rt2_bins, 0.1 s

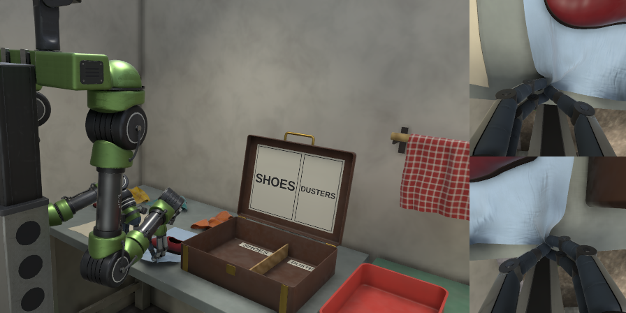R 352 -83 831, 0 0 -100, 0 -100 0, 0, tips 0 -4 145, 12 7 146, -12 2 146. L 365 63 825, 0 1 -100, 0 -100 -1, 0, tips 0 3 145, 12 -10 147, -12 -3 146. Base. Camera -603 -1075 1532, 80 56 -23, 58 -81 5

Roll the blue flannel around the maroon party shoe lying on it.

0 131 128 131 128 128 128 255 128 128 128 128 128 128 128 128 128 130 128 130 128 128 128 255 128 128 128 128 128 128 128 128 128 128 128 128
